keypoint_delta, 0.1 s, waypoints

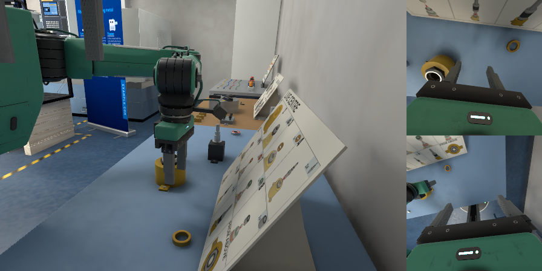R -152 4 278, 0 100 -1, -26 -1 -97, 110. L -52 258 516, 0 100 2, -27 1 -96, 62. Base. Camera 345, 1 32 95, 100 -4 0

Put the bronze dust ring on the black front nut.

R500500500500499501500501501 L505506475500499497503501497 B500499500
